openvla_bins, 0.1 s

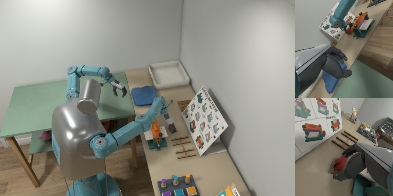R 181 215 1876, 27 66 70, 26 65 -71, 68, tips 16 5 125, 24 88 126, 6 88 126. L -211 -22 1950, 3 76 65, -99 -8 14, 35, tips 15 -22 125, 24 -72 125, 6 -72 125. Base. Camera 1423, -3 -76 -65

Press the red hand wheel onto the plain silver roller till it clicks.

128 128 128 128 128 128 178 128 128 128 128 128 128 128 128 128 128 128 128 128 128 128 93 128 128 128 128 128 128 128 128 128 128 128 128
